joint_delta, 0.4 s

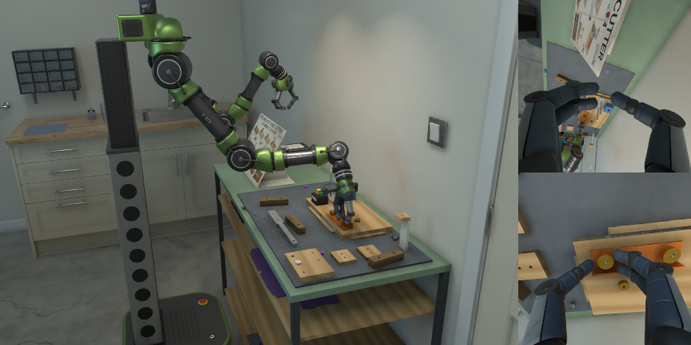R joints 16 30 66 -38 -84 -106, 623 -450 70, 0 0 -100, 1 100 0, 29, tips 0 -23 144, 12 20 145, -12 26 146. L joints -10 33 115 -12 -108 -160, 604 133 358, 3 -12 -99, 97 26 0, 15, tips 0 16 130, 12 -15 131, -12 -16 130. Torso joints 705. Base. Camera -39 -1781 778, 24 91 -34, 96 -27 -3

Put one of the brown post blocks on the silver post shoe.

R494345769532488479582t500453501i500544502m500540501 L500500502500499500501t500500500i500499500m500500500 B500500500
